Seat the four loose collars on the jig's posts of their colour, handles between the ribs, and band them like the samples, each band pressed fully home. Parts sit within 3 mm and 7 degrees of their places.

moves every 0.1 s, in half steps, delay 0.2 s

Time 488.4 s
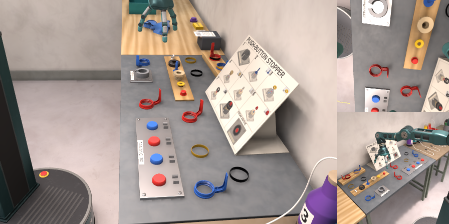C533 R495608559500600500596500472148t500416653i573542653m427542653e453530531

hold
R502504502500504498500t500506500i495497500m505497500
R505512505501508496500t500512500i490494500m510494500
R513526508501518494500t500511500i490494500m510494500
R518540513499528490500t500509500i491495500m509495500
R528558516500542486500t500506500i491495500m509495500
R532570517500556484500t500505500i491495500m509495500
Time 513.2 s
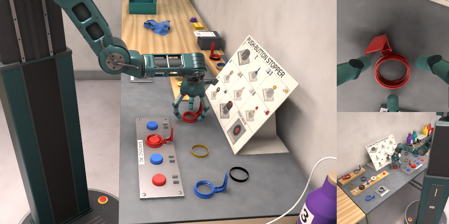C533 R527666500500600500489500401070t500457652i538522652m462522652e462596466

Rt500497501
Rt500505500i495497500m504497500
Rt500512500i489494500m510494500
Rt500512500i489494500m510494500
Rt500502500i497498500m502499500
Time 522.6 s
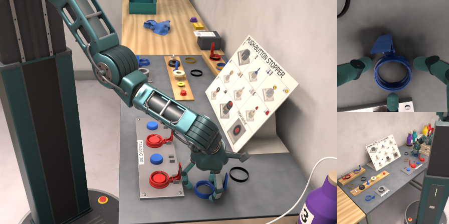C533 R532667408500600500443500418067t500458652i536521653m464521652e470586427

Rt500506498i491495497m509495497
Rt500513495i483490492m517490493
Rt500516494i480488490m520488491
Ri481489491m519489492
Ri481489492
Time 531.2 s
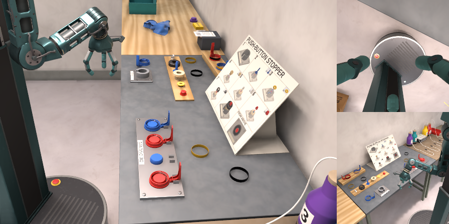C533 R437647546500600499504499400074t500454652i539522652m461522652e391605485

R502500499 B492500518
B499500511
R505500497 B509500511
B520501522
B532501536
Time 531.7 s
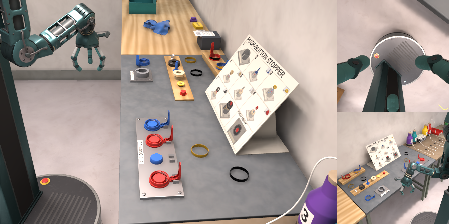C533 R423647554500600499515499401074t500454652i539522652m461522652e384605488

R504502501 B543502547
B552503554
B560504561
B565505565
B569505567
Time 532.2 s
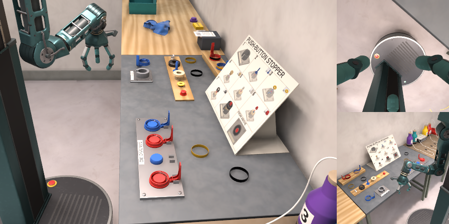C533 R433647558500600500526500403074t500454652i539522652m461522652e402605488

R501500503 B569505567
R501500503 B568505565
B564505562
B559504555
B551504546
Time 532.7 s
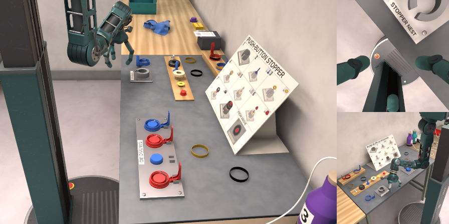C533 R449647569500600500546500411074t500454652i539522652m461522652e437605496

B542503538
B531502527
B519502515
R497498497 B508501505
hold
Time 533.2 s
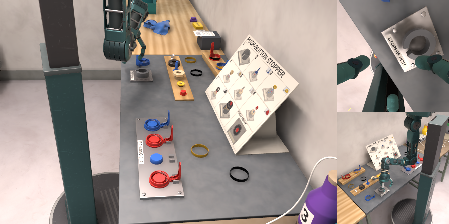C533 R462647583500600499562500422074t500454652i539522652m461522652e461605506

hold
hold
hold
hold
hold
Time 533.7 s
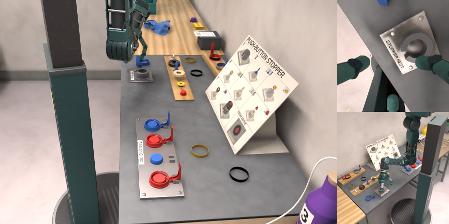C533 R463647583500600500563500422074t500454652i539522652m461522652e463605507

hold
B500500500
R503500509500494500500
R507502521500486500500
R513502540500472500500
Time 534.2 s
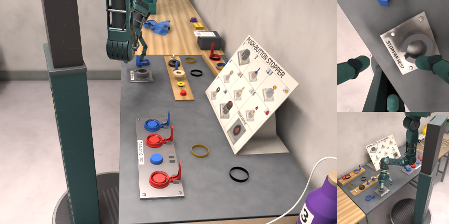C533 R463647583500600500563500422074t500454652i539522652m461522652e463605507

R519504557500458500500
R528502578500444500500
R531502593499432501500
R533500598499428501500
R533500595500428500500
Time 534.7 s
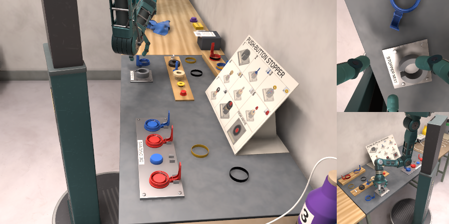C533 R466648595500600500583499444074t500454652i539522652m461522652e466605523

R529498580501438501500
R523500561501452501500
R513506540500468500500
R508512523501480499500
R504514510501490499500
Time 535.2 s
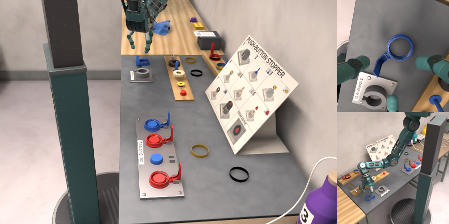C533 R474648617500600499600500497074t500454652i539522652m461522652e475594553

R501514501
R500508500
hold
R500500500
hold
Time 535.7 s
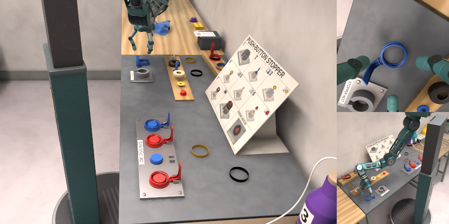C533 R475651620500600499600500507074t500454652i539522652m461522652e476591558

R500502500
R501514501500502500500
R501530504500506500500
R500546503500506500500
R500556503500504500500
R501556501500502500500
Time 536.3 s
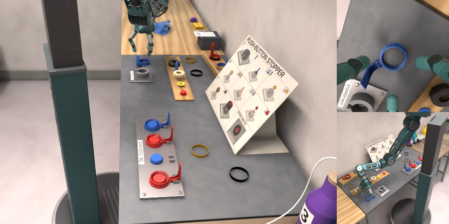C533 R475654620500600500600500505074t500454652i539522652m461522652e476590558

R501548501t500502500i498499500m502499500
R500532500t500503500i496498500m503498500
R499520499t500508499i489494498m510494498
R500508500t500501500i499499500m501499500
hold
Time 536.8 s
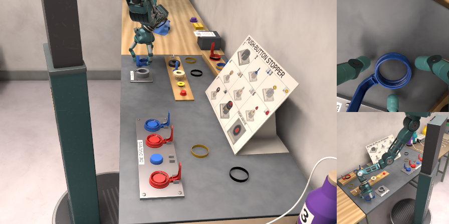C533 R475666621500600499600500503071t500456652i538522652m462522652e477588561

Rt500498501
Rt500502501i498499501m502499501
Rt500509500i492495500m508496500
Rt500512500i490494500m510494500
Rt500503500i499499500m501499500
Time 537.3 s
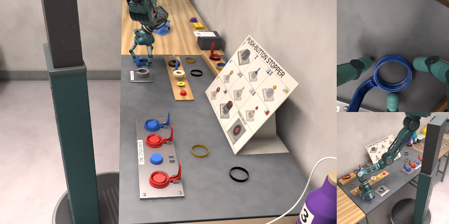C533 R475667621500600500600500503066t500458653i535520652m464521652e477588561

Rt500505498i493496498m507496498
Rt500511496i485491494m515492494
Rt500517494i479488491m521488491
hold
Rm519489492
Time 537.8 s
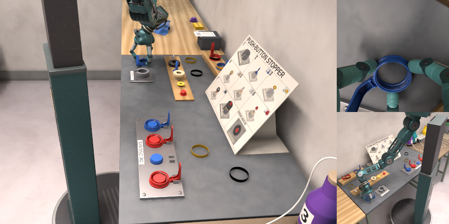C533 R475667621500600499600500503050t500466652i528516652m471517652e477588561

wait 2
R500478500
R501456499500502500500
R504434493500506500500
R512426480499512501500
R522428465496522501500
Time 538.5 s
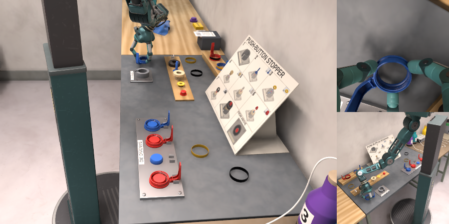C533 R475663621500600500600500503049t500467652i528516652m472516651e476589559

R531442445496534501500
R541464422494548503500
R546482403493556504500
R547492393493562504500
R548492388494564503500
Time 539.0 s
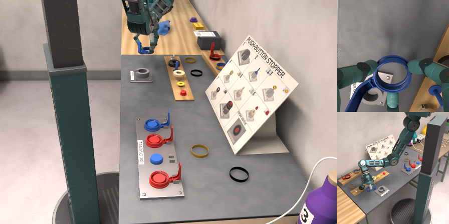C533 R482647610499600498598501479049t500467652i528516652m472516651e477597546

R546490386494566503500
R545490388494566503500
R545490391494566503500
R545490391496566501500
R542490391494566500500
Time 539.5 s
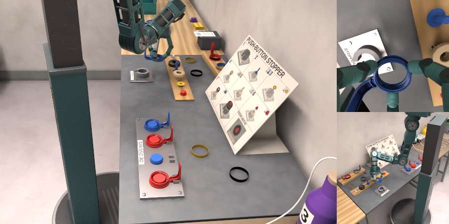C533 R494644581493600496570502429049t500467652i528516652m472516651e471605521

R540490389493568498500
R536490390492568500500
R533490390492568500500
R528490390492568500500
R525492390492568500500
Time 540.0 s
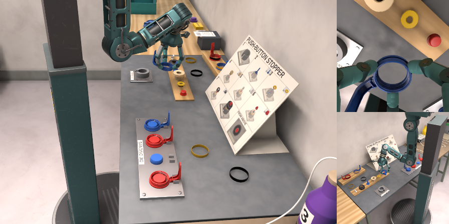C533 R504641553489599498518500402049t500467652i528516652m472516651e458605508

R519494390492568500500
R516494390492568500500
R511496390490568498500
R506498391490570498500
R504500391490570498500
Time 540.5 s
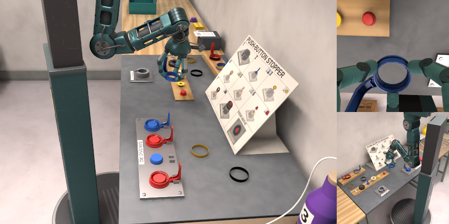C533 R509639525487599500458495409049t500467652i528516652m472516651e447604511

R499500390492570497500
R495502388490568496500
R492502388489568497500
R490504388489570497500
R487506388490570496500
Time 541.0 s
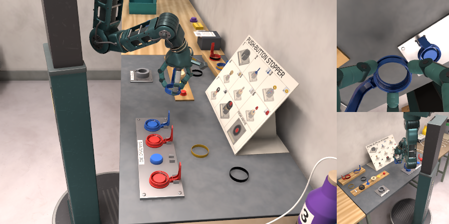C533 R509638498490599502413492452049t500467652i528516652m472516651e448603521

R484508388490570496500
R483510386492570497500
R480516386494570497500
R480520386494570497500
R478522391494568497500
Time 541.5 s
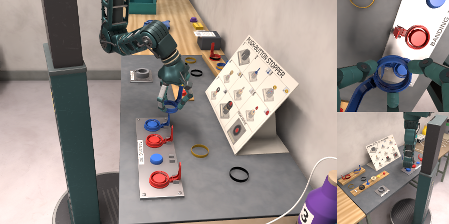C533 R505640470494600501401494513049t500467652i528516652m472516651e455604522

R477524395496564496500
R476530409496556496500
R479536426494544497500
R486542447496530498500
R491542467497518500500
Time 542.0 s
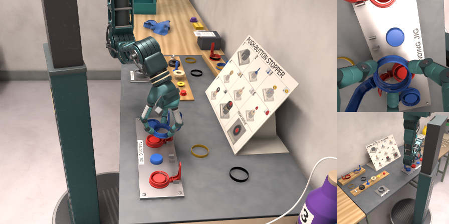C533 R500646444499600502424498565049t500467652i528516652m472516651e462605513

R496536484497508500500
R500528494
R500516500
hold
hold
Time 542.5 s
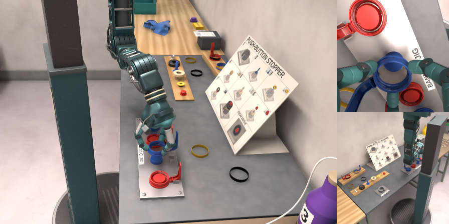C533 R497654436500600500435500576049t500467652i528516652m472516651e463605511

hold
R499512499500502500500
R497522500
R497526500
R499524501
R500520500
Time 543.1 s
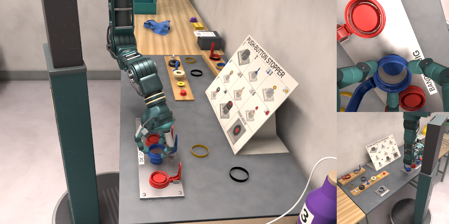C533 R497658436500600500436500577049t500467652i528516652m472516651e463605511

R500518500
R501516499
R500514500
R500510500
R500508500
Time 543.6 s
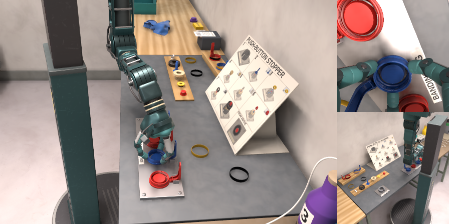C533 R497663436500600500436500577049t500467652i528516652m472516651e463605512

R500506500
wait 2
Rt500511496i485492494m515492495
Rt500504499i495497499m505497499
Rt500499500i501500500m499500500
Rt500499500
Rt500498500i501501500m499501500
Rt500498500i502501500m498501500
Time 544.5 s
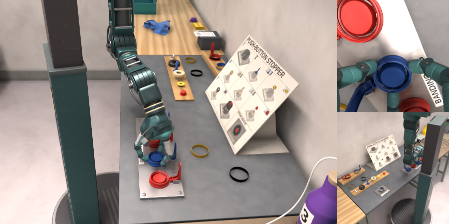C533 R497665436500600500436500577052t500465652i529517652m470517652e463605512

Rt500498500i502501500m498501500
hold
R500496500t500498500i503502500m498501500
R500480500t500492500i508504500m493504500
R501460501
R508440503500498500500
R518428507
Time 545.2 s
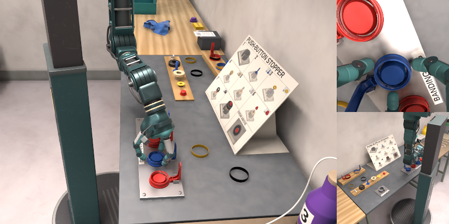C533 R497664436500600500436500577062t500460652i534520652m466519652e463605512

R537426512501494501500
R555436520501490501500m499501501
R574456531501482501500
R588478540500476500500
R595494544500470500500
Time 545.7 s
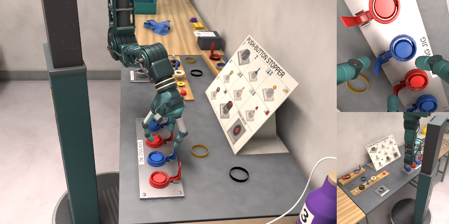C533 R504647439500600499433500574073t500455652i539522652m461522652e464605509

R594506543501466499500
R580512534501466499500
R563520525501470499500
R544528516501478499500
R525538509501486499500
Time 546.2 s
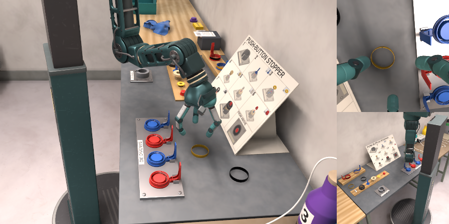C533 R527645449499600499416499554073t500455652i539522652m461523653e469605505

R511540506
R503536503
R500522500
hold
hold
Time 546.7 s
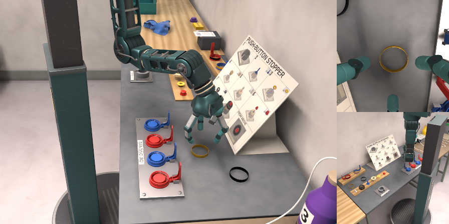C533 R533655451499600500410499544073t500455652i539522652m461523653e470605504

hold
R497510500
R496524501
R497538503
R499546501
R499546501
